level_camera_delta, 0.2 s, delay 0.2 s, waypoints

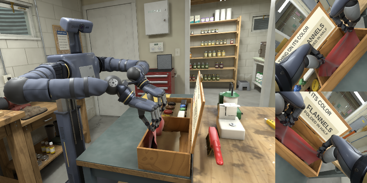R 39 298 614, 19 98 -6, 97 -20 -11, 0, tips 15 34 124, 21 47 125, 6 50 125, -13 47 122, -27 49 109. L 83 297 768, 20 98 -7, -77 20 60, 0, tips 16 -43 124, 22 -54 127, 3 -48 126, -12 -47 122, -28 -49 110. Base. Camera 432, -2 25 97, 100 7 0

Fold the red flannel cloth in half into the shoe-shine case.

R500500500t504535483i497481491m500490494r500500500l500501501 L500500501501500501501t503466481i496524489m502511494r500500500l500500500 B500500500
